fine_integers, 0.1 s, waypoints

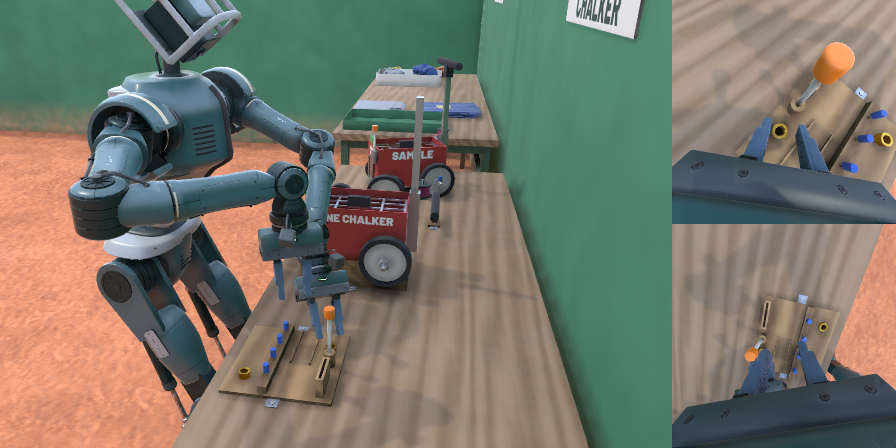R 426 -330 942, 6 -6 -100, -87 -50 -2, 38. L 467 -230 796, 33 -50 -80, -83 -56 1, 35. Base. Camera 734 -1207 1459, -23 89 -38, 97 25 0
42633,-32972,94181,26959,-15615,1286,3779,46690,-23012,79601,24123,-12746,7877,3478,0,0,0

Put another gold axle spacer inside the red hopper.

42665,-32956,94162,26937,-15750,1297,3779,46863,-22959,78594,24246,-12615,7875,3478,46,43,1
